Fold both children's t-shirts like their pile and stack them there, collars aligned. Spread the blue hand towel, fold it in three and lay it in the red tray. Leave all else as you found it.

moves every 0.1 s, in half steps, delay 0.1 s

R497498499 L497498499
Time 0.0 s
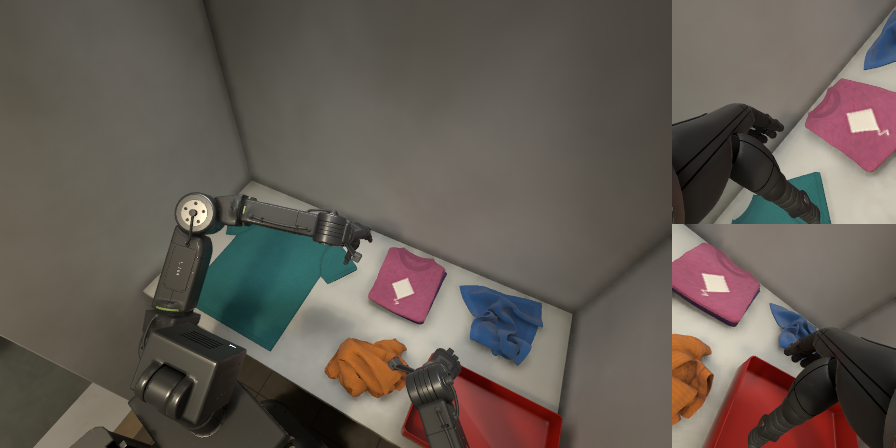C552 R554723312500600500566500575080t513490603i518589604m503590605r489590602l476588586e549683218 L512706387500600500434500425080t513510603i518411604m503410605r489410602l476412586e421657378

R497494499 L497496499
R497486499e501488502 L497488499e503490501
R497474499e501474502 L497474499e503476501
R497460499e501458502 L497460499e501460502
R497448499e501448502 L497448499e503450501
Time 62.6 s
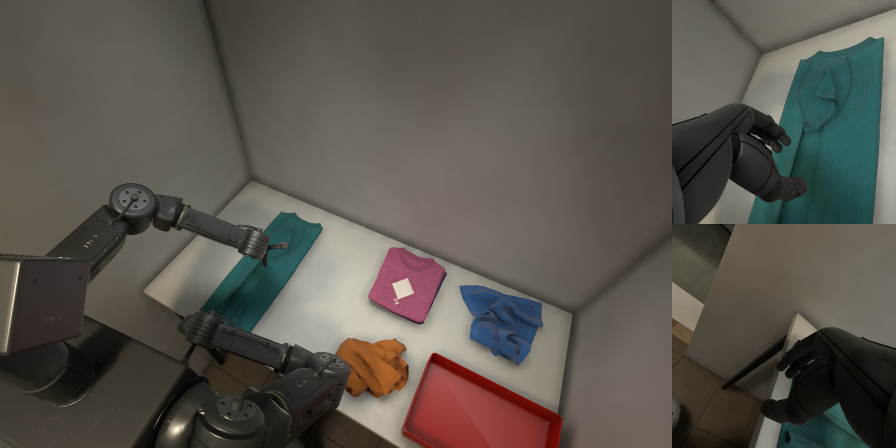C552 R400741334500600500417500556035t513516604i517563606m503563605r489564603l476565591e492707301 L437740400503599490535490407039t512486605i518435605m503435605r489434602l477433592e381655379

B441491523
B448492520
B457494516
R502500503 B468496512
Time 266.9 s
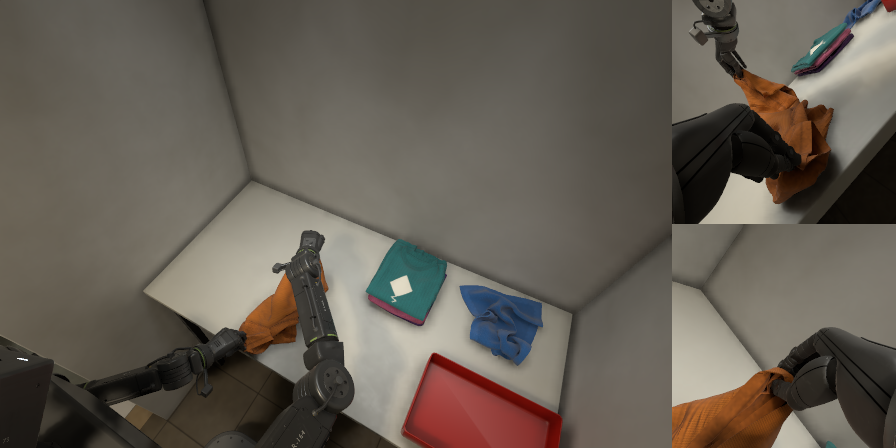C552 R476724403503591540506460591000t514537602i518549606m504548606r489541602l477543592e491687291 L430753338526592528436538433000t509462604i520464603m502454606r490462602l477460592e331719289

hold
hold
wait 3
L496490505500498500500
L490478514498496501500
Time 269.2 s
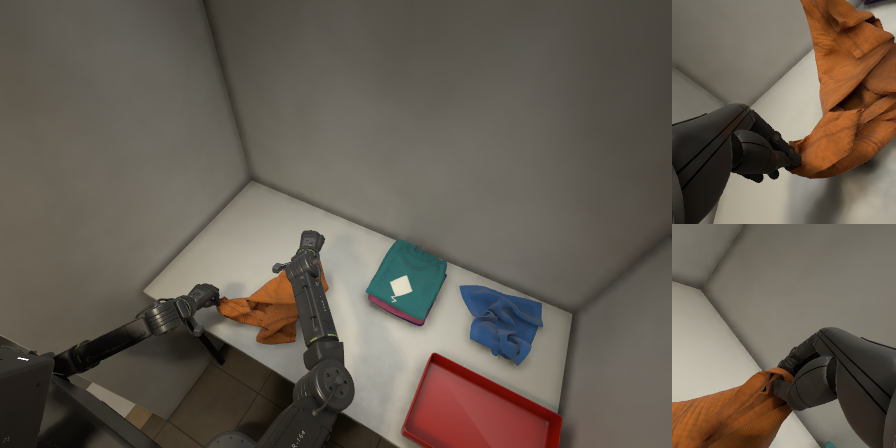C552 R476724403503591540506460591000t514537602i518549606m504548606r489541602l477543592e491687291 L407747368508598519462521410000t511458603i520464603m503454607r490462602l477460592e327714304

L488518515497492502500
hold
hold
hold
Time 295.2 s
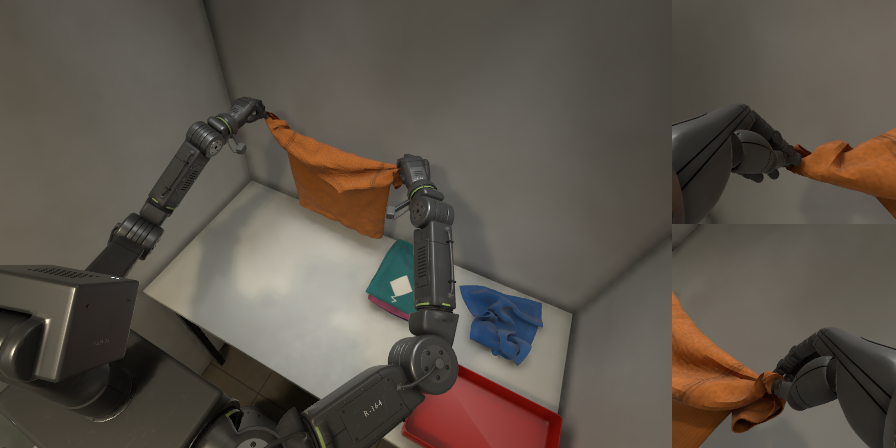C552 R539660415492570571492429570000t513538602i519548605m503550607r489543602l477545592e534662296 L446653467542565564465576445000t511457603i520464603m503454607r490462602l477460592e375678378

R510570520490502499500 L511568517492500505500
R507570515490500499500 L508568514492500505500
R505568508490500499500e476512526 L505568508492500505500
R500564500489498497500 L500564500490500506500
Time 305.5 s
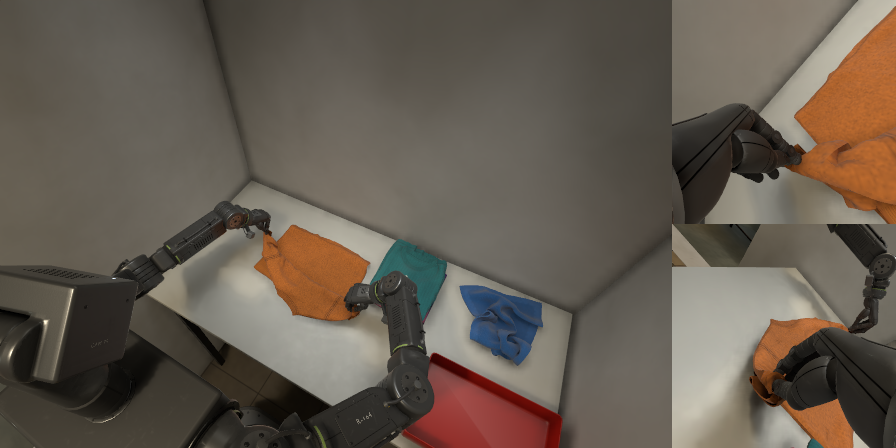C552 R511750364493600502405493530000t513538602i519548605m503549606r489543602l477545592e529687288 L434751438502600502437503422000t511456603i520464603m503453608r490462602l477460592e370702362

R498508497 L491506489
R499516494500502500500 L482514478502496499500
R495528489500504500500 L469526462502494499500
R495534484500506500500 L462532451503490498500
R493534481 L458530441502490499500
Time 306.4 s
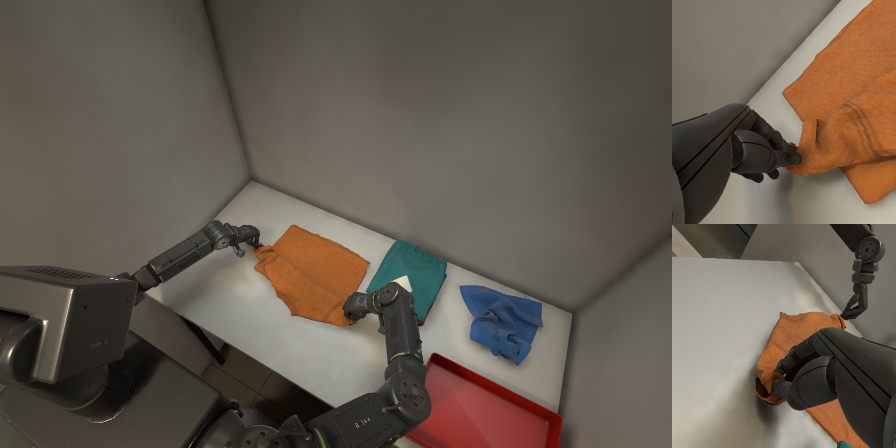C552 R509758360493600502406493532000t513538602i519548605m503549606r489543602l477545592e528691285 L424758426503600505444505418000t511456603i520464603m503453607r490462602l477460592e357708352

R488512470 L456508433500492500500e440504457
R487510468 L455508432500492500500
R485510465 L455506432499492498500
R482508464e510498475 L455506432500494500500
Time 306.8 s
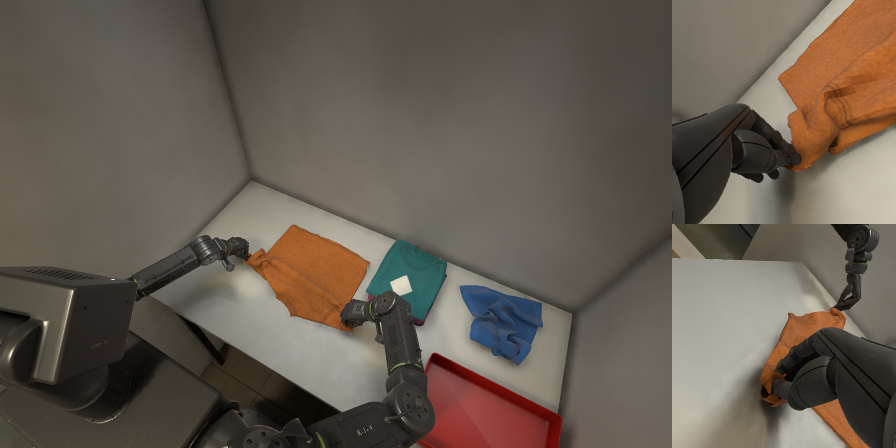C552 R508760356493600503406493533000t513538602i519548605m503549606r489543602l477545592e529692280 L418760416503600505447506415000t511456603i520464603m503454607r490462602l477460592e346709344

R481506462 L457504430502494499500
R480504461 L457504430502494499500
R481502458 L458504429503494498500
R478500457 L457502430503494498500
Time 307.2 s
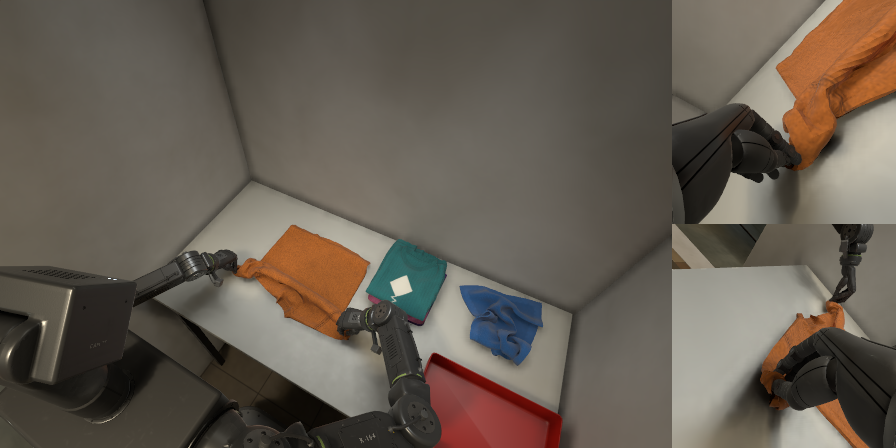C552 R504762349493600503406493533000t513538602i519548605m503549606r489543602l477545592e531692275 L409761403503600506451507413000t511456603i520464603m503454607r490462602l477460592e337708334

R476502454 L457502430505494497500
R475502449 L458500429505494497500
R474500448 L459500431505496497500
R476498454498500501500 L465500440506496499500
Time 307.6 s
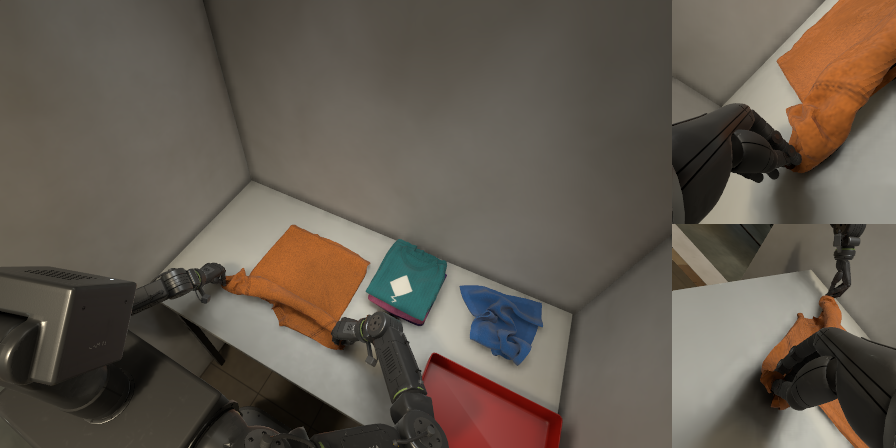C552 R501762342494600503406493533000t513538602i519548605m503549606r489543602l477545592e533691268 L402761391505599509455511412000t511456603i520464604m503454607r490462602l477460592e329707323

R482500464 L473500453
R488500477 L485500472
L493500488502500499500
hold
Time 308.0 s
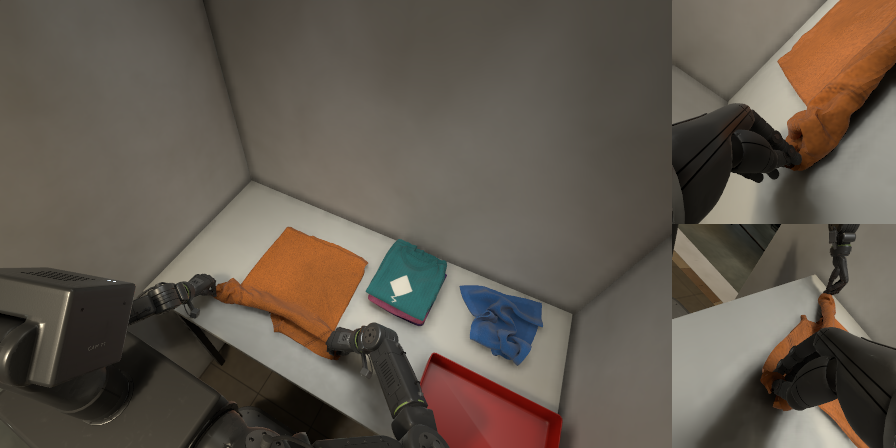C552 R497762335493600502406493533000t513538602i519548605m503549606r489543602l477545592e534691262 L397761383506599512456513411000t512456603i520464604m503454607r490462602l477460592e324705313

L499500498
hold
hold
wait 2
R500500500
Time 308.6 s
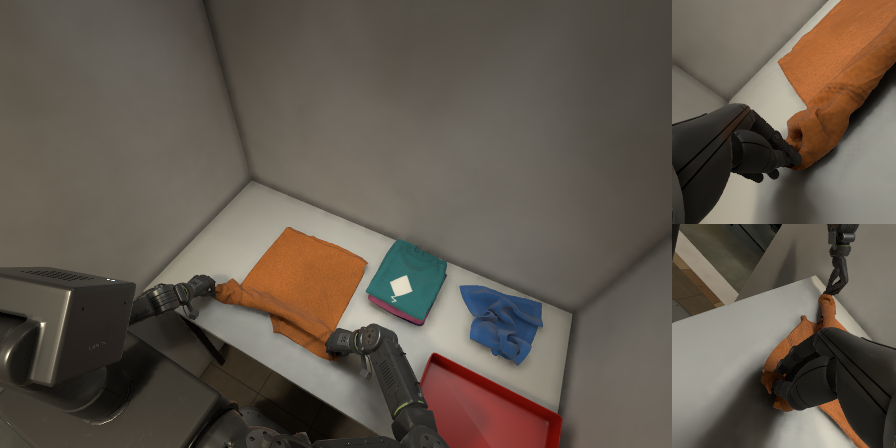C552 R497762335493600502406493533000t513538602i519548605m503549606r489543602l477545592e534691262 L397761382506599512456514411000t512456603i520464604m503454607r490462602l477460592e324704313

hold
R502500499
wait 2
R499498498
hold
R501494502 L501494502
R503484508 L503484505
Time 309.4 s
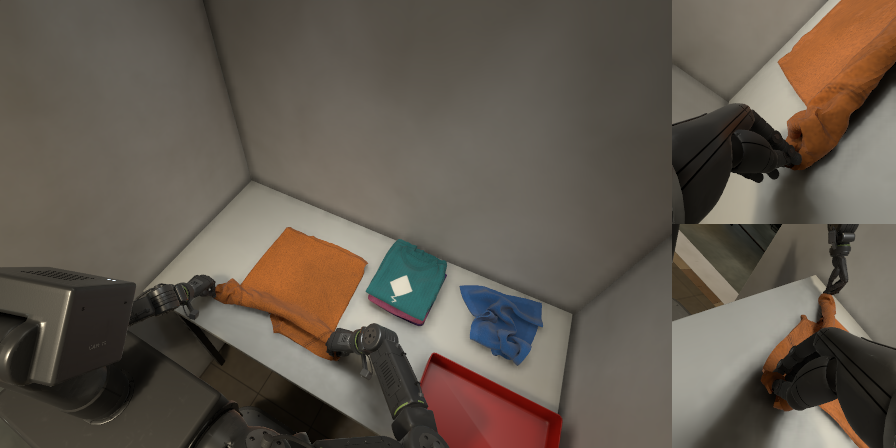C552 R497762335493600502406493533000t513538602i519548605m503549606r489543602l477545592e534691262 L397762382506599512456514411000t512456603i520464604m503454607r490462602l477460592e324704313

R507470515 L507470512
R508454521 L511456517
R510444520e515474512 L513444518
R507438515 L511438514
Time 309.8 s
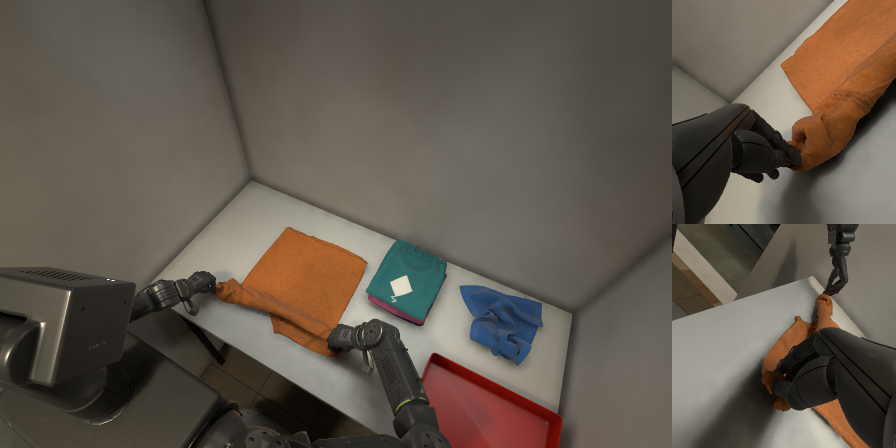C552 R498758337493600502406493533000t513538602i519548605m503549606r489543602l477545592e535689263 L398757384506599512456514411000t512456603i520464604m503454607r490462602l477460592e324704315

R504436510 L508436509
R500436504 L504436502
R498434501500502500500 L503434498e486478527
R496434498500504500500 L502434496
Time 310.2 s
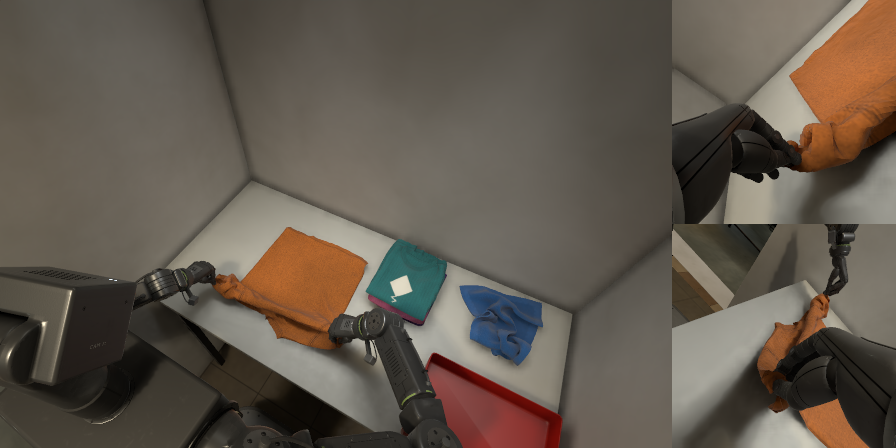C552 R499748340493600502406493533000t513538602i519548605m503549606r489543602l477545592e538685264 L400747386506599512456514411000t512456603i520464604m503454607r490462602l477460592e323702320

R496438498500506500500 L501438497
R496448498 L501450497
R498464497 L499464498
hold
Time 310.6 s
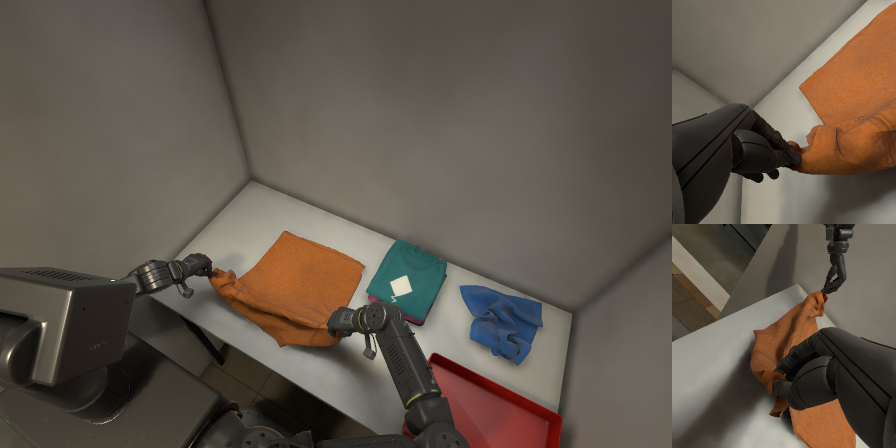C552 R499737340493600502407493535000t513538602i519548605m503549606r489543602l477545592e540681262 L400736386506599513456514411000t512456603i520464604m503454607r490462602l477460592e320698324

hold
hold
hold
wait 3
B497500500
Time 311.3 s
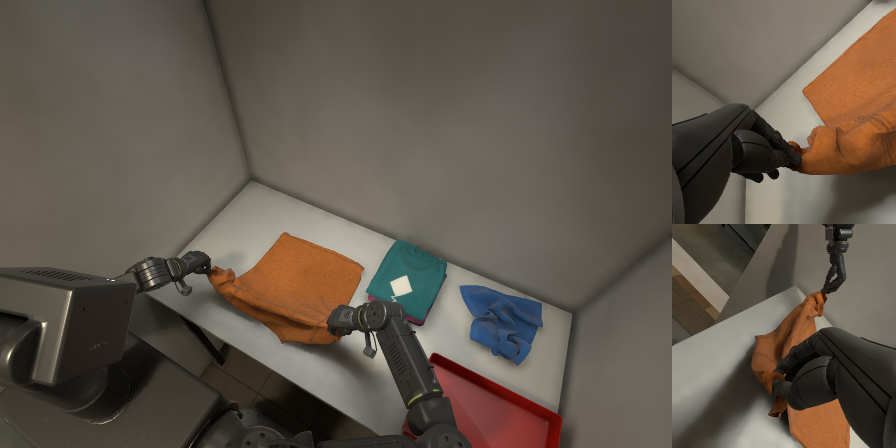C552 R499735339493600502407493536000t513538602i519548605m503549606r489543602l477545592e540680262 L400734386506599512456514411000t512456603i520464604m503454607r490462602l477460592e320697325

B486500500
B471500499
B457500499
B451500499
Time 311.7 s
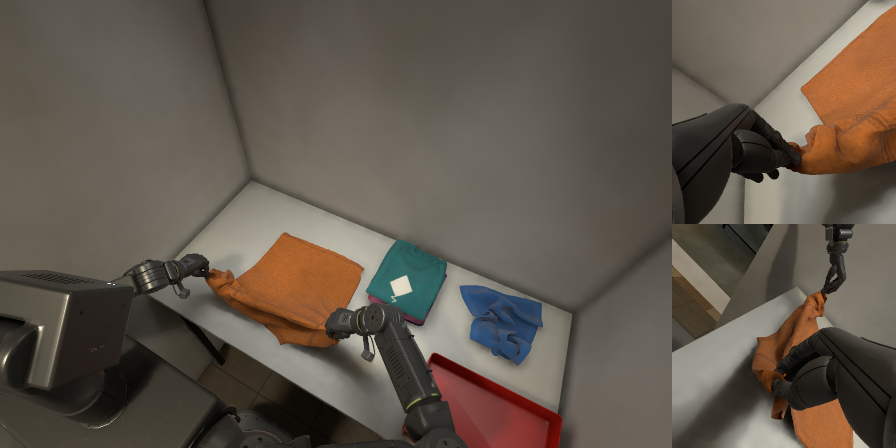C552 R497735337493600502407493536000t513538602i519548605m503549606r489543602l477545592e538680256 L399735384506599512456513411000t512456603i520464604m503454607r490462602l477460592e317697319

B454500499
L501500502 B465500499
B482500500
hold
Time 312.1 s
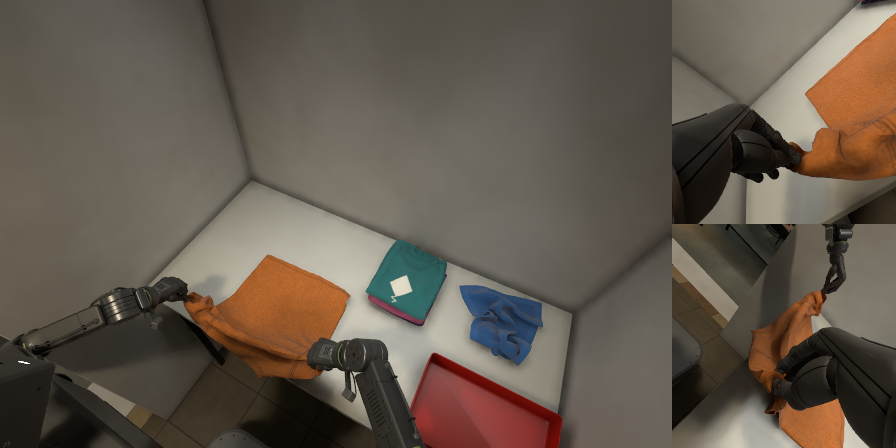C552 R486734316494600503407493536000t513538602i519548605m503549606r489543602l477545592e528680240 L388733363507599513456515411000t512456603i520464604m503454607r490462602l477460592e308697304

hold
hold
hold
hold
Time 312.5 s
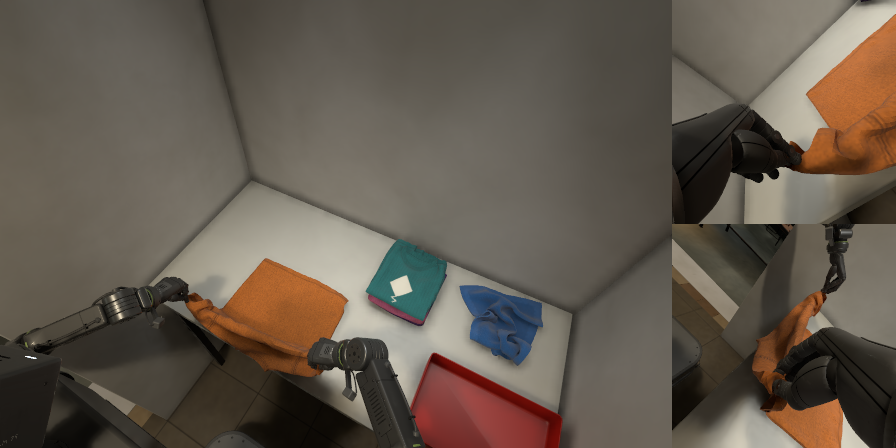C552 R487735318493600502407493536000t513538602i519548605m503549606r489543602l477545592e528680239 L389735365506599512456513411000t512456603i520464604m503454607r490462602l477460592e308697303

hold
hold
hold
hold
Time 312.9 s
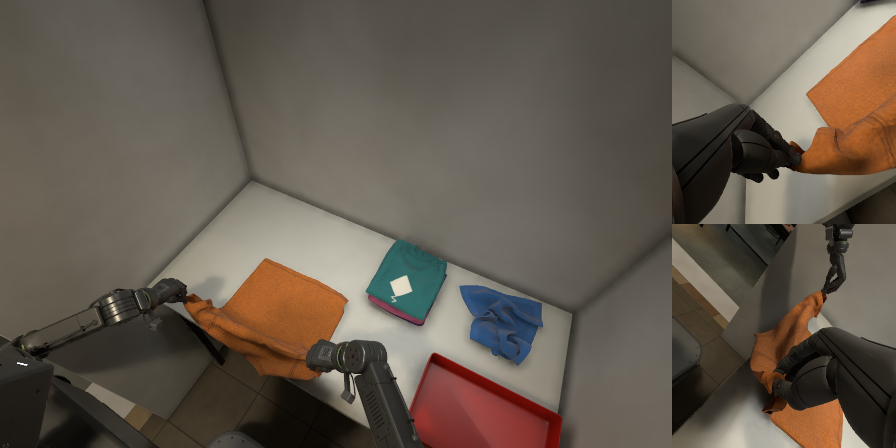C552 R486735316493600502407493536000t513538602i519548605m503549606r489543602l477545592e528680239 L388734363506599513456514411000t512456603i520464604m503454607r490462602l477460592e308697303

hold
hold
hold
hold
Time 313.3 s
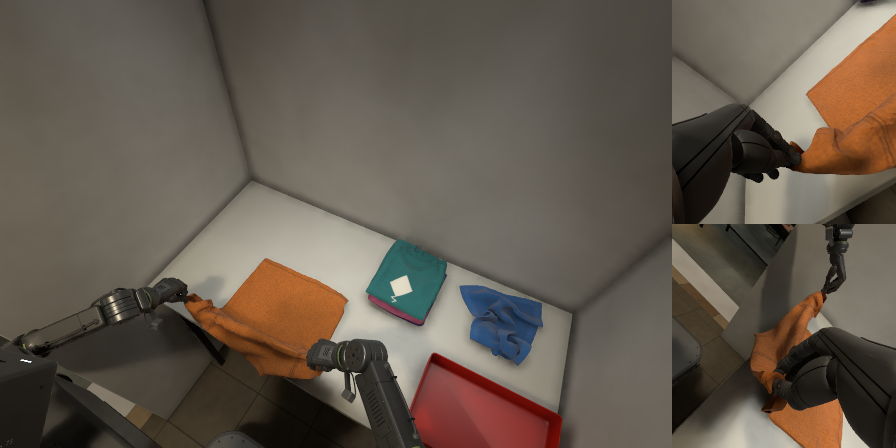C552 R486735317493600502407493536000t513538602i519548605m503549606r489543602l477545592e528680239 L388734364506599512456514411000t512456603i520464604m503454607r490462602l477460592e308697303

hold
hold
hold
hold
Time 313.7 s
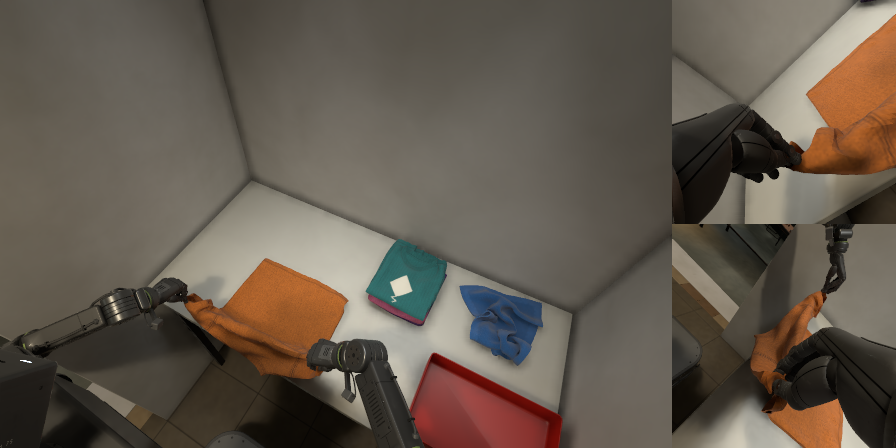C552 R487735317493600502407493536000t513538602i519548605m503549606r489543602l477545592e528680239 L388734364506599512456514411000t512456603i520464604m503454607r490462602l477460592e308697303

R494504490 L494504490502500499500
R490512480500498500500 L488512481503500498500
R483522468500496500500 L481522469505500497500
R480528461502496499500 L475530459506500499500
R478536457502496499500 L472538459508498497500
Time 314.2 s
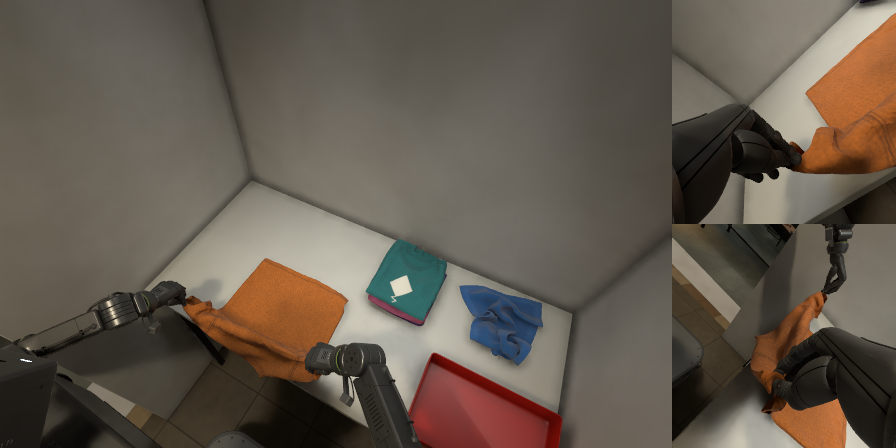C552 R486736315493600502407493535000t513538602i519548605m503549606r489543602l477545592e528680237 L387735362507599513456515411000t512456603i520464604m503454607r490462602l477460592e306697299

R479540459500496500500 L473540460508498497500
R481544462 L477544463508500497500
R484546467500498500500 L479546466508500497500
R485548469 L481550469507500496500
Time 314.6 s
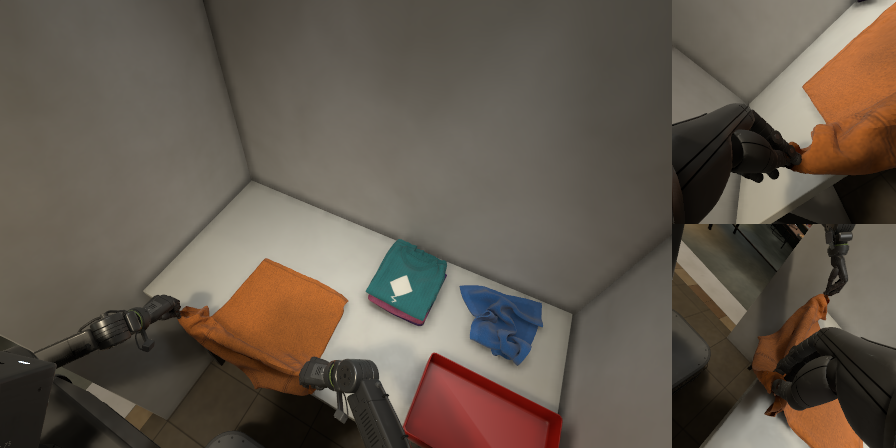C552 R482743308493600502406493533000t513538602i519548605m503549606r489543602l477545592e527682233 L382743355509598518457520412000t512456603i520464604m503454607r490462602l477460592e304697287

R486552471 L481552474507500496500
R489554474 L482556476507500496500
R488556477 L486556478506500499500
R491550482 L489550483506500499500
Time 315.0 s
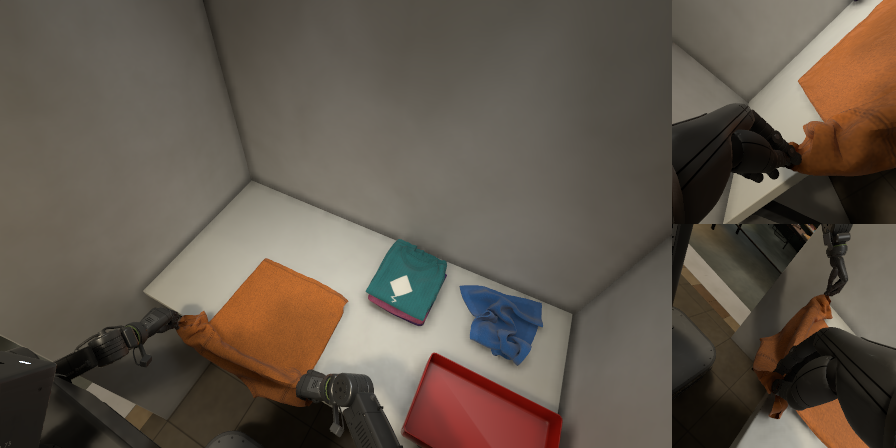C552 R479752303493600503406493532000t513538602i519548605m503549606r489543602l477545592e526685231 L379752351511597522457525413000t512456603i520464604m503454607r490462602l477460592e306698276

R494540487 L492538486
R497524492 L495524492
hold
hold
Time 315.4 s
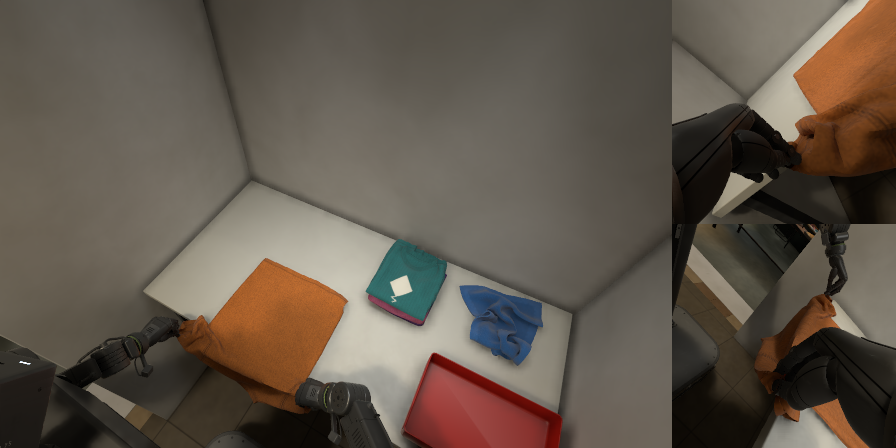C552 R478759301493600503406493533000t513538602i519548605m503549606r489543602l477545592e524688230 L378759349512596525457527414000t512456603i520464604m503454607r490462602l477460592e309700270

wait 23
Lt503483492
Lt503492496i497502499m501507496r499497500l499497500
L498498497t502505500i497494501m500502497r500493500l499494500
Lt501512502i498491502m500499498r500491500l501493500
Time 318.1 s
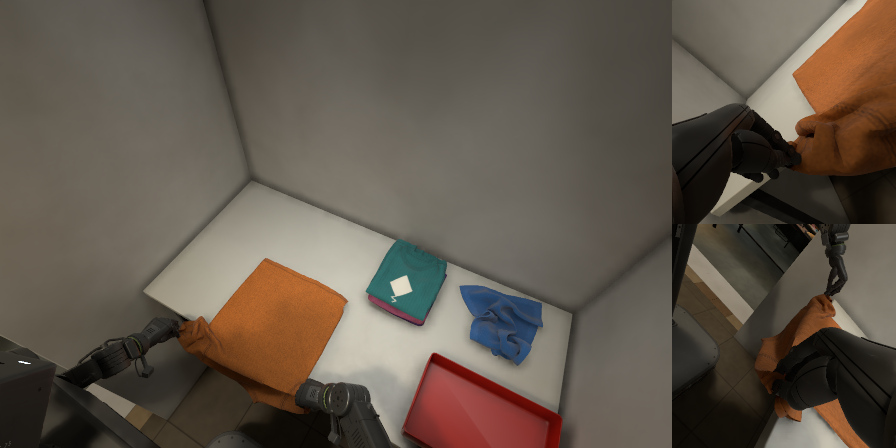C552 R478760301493600503406493532000t513538602i519548605m503549606r489543602l477545592e524688230 L378760348512596525457527414000t512456603i520463604m503454607r490461602l477460592e309701270

Lt501513502i500493501l500493500
Lt503514502i500495500m501499498
Lt504513502i501491501
Lt505513503
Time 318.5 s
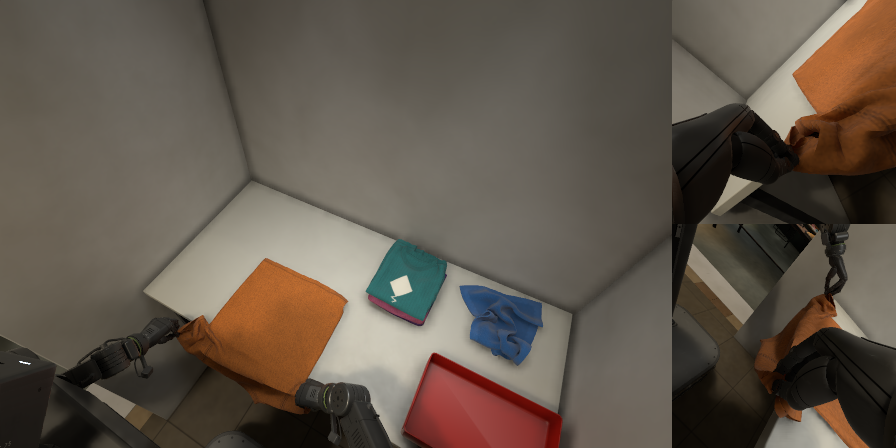C552 R478760301493600503406493532000t513538602i519548605m503549606r489543602l477545592e524688230 L378759348512596525457527414000t509462603i517462604m503451606r490453602l477452592e309700269

Lt504508502i500489502m500497500r500497500l500496500
Lt500502500i500493501r500496500l500496500
L499500498t499500499i499494500m500496501r500495500l500495500
L496500498t499502500i500494500m500495501r500494500l500494500
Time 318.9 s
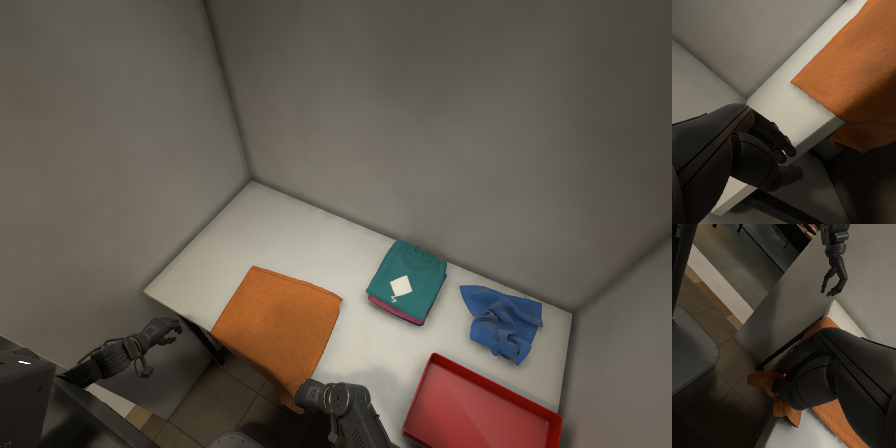C552 R478760301493600503406493532000t513538602i519548605m503549606r489543602l477545592e524688230 L378759348512596525457527414012t513475605i518450605m504450605r490450602l477448592e309700269

Li500497500r500496500l500496500
L494500499t500506500i500494500m500493500r500494500l500494500
L490496504t500503500i500498500m500497500r500498500l500498500
L480486513t500507500i500493500m500493500r500493500l500493500
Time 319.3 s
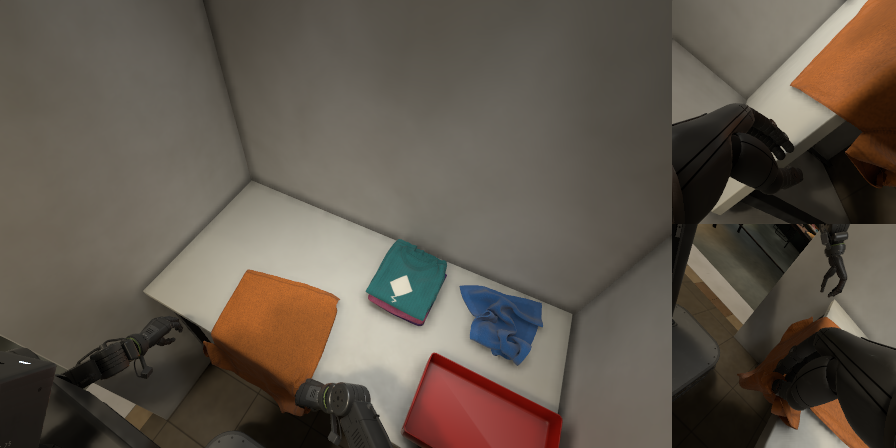C552 R478760301493600503406493532000t513538602i519548605m503549606r489543602l477545592e524688230 L377760348512596525457527414020t513477605i518445605m503444605r490444602l476442592e309700269

L474472523497500499500t500502500i500498500m500498500r500498500l500498500e467468537
L487454532494498501500t500506500i500494500m500494500r500494500l501494500e463468558
L509440541490498504500t500502500i500498500m500499500r500498500l501498500
L537430559490496506500t500504500i500496500m500496500r500496500l500496500
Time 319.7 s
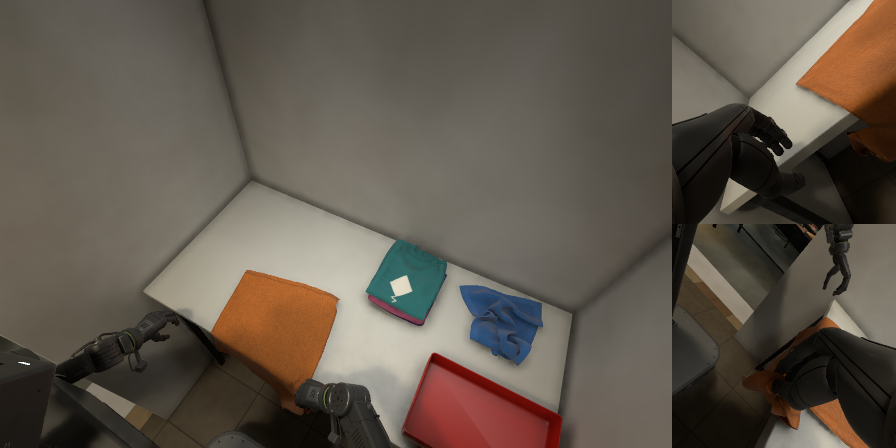C552 R478760301493600503406493532000t513538602i519548605m503549606r489543602l477545592e524688230 L374756351512597523458526413030t512482605i518439605m503439605r490439602l477437592e305696274

L557432575490496506500m500498500r500498500l500498500
L566446584490494506500t500503500i500498500m500498500r500498500l500498500
L572466585490496504500i500498500m500498500r500498500l500498500
L580482582492496503500
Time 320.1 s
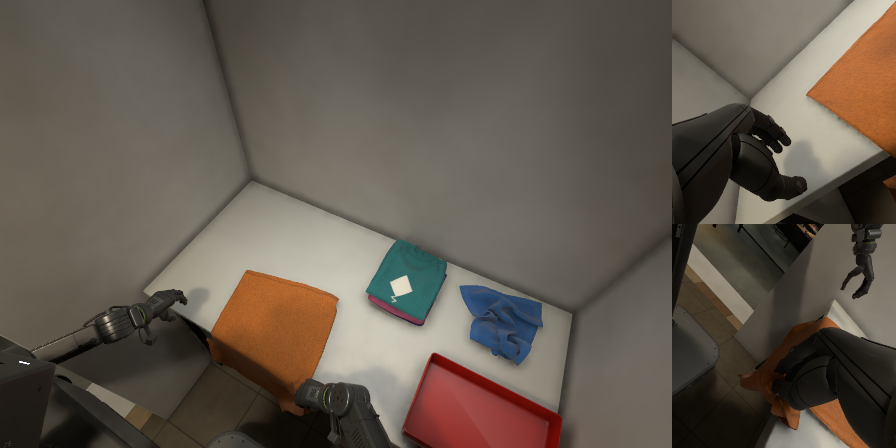C552 R478760301493600503406493533000t513538602i519548605m503549606r489543602l477545592e524688230 L382745363508598517459519411038t512486605i518436605m503435606r490435602l477433592e306698294

L589494581494496501500t500502500i500498500m500498500r500498500l500498500
L599500580494496501500l500499500
L608504579494496501500l500499500
L614506577i500499500r500499500
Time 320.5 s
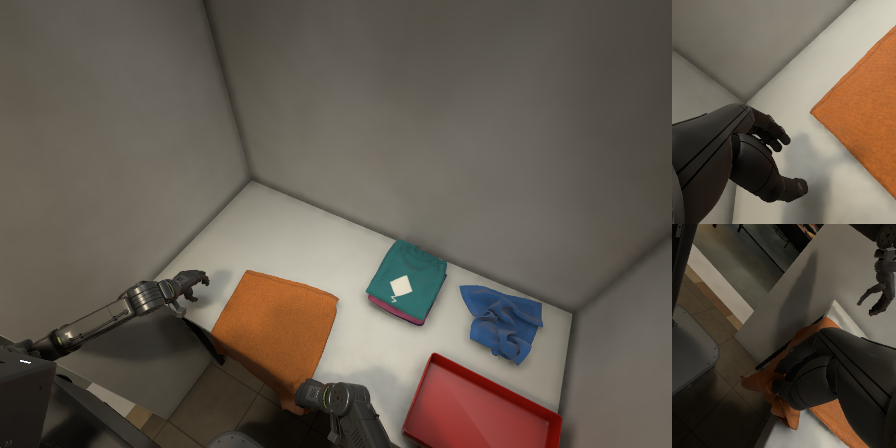C552 R478760301494600503406493532000t513538602i519548605m503549606r489543602l477545592e524688230 L396744377505599513462514409042t512488605i518434605m503433606r490433602l477431592e321707310

L612508574497498502500t500501500m500499500l500499500
L607510570497498502500
L602514566497496502500
L596520563496496500500
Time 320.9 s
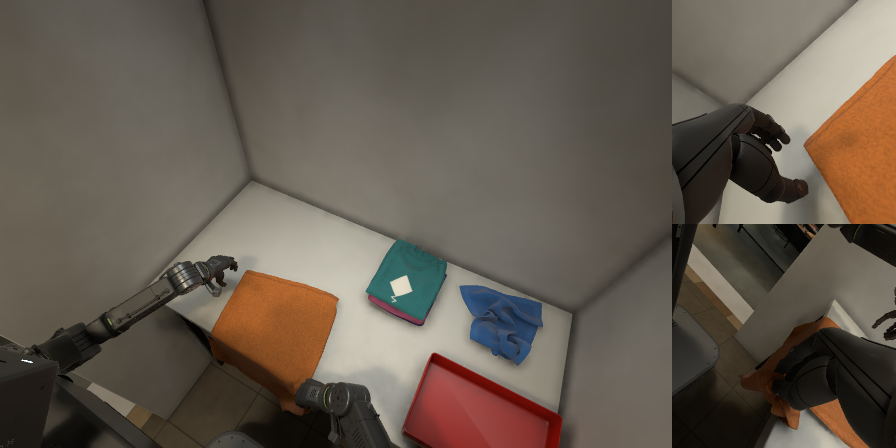C552 R478760301493600503406493532000t513538602i519548605m503549606r489543602l477545592e524688230 L415745391503600509463510408043t512489605i518433605m503432606r489432602l477430592e343713322

L589530560497496499500
L585544557497496499500
L578554553498494501500
L560558540
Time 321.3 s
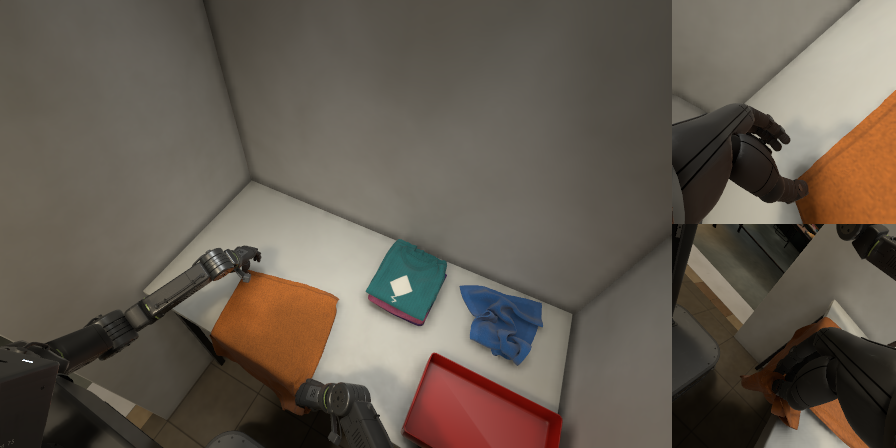C552 R478760301493600503406493532000t513538602i519548605m503549606r489543602l477545592e524688230 L431750402502600506465507407044t512489605i518433605m503432606r489432602l477430592e362712330

L542556526498496501500
L522550512
L507544503
L500538500500500500500
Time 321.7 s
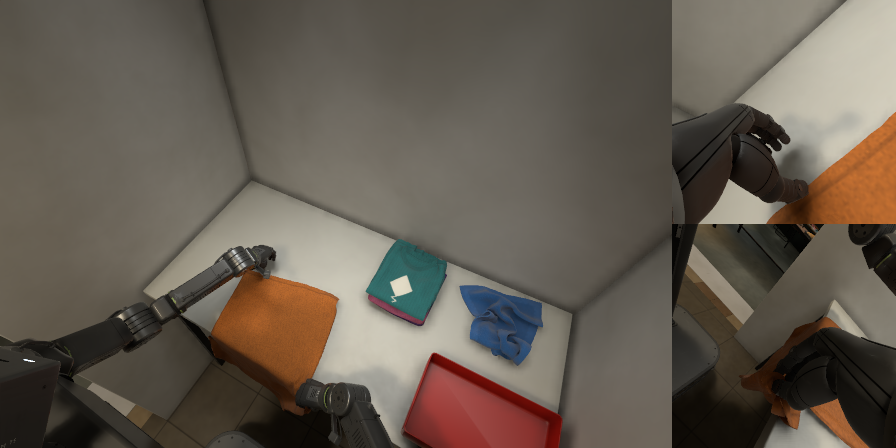C552 R478760301493600503406493532000t513538602i519548605m503549606r489543602l477545592e524688230 L440759408501600504467505406044t512489605i518433605m503432606r489432602l477430592e376709333

L496532498
L499524498497500499500
L498516497
L499508498
